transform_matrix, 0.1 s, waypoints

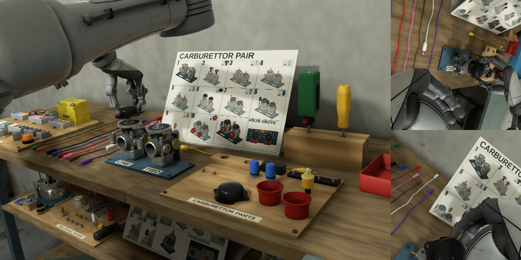R 623 131 976, 0 0 -100, 100 -2 0, 52, tips 13 15 134, 26 84 136, 6 83 135, -11 46 60. L 576 361 1089, -58 -80 18, -27 39 88, 22, tips 15 -31 134, 25 -69 136, 6 -70 135, -11 -70 131. Base. Camera -33 -636 1204, 74 60 -30, 61 -79 -8
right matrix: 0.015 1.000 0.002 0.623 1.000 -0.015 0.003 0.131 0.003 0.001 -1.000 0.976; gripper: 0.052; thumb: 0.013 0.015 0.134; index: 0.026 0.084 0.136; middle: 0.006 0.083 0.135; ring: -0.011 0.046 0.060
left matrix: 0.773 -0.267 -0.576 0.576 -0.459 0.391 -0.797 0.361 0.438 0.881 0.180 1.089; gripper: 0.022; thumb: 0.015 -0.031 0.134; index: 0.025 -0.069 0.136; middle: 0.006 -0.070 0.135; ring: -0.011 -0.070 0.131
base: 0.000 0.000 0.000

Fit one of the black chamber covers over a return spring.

right matrix: 0.018 1.000 0.004 0.623 1.000 -0.018 0.000 0.130 0.000 0.004 -1.000 0.963; gripper: 0.037; thumb: 0.012 0.027 0.133; index: 0.025 0.077 0.135; middle: 0.006 0.078 0.134; ring: -0.011 0.045 0.061
left matrix: 0.767 -0.271 -0.582 0.576 -0.467 0.387 -0.795 0.361 0.440 0.882 0.170 1.089; thumb: 0.015 -0.032 0.135; ring: -0.011 -0.071 0.131
base: 0.000 -0.001 0.001
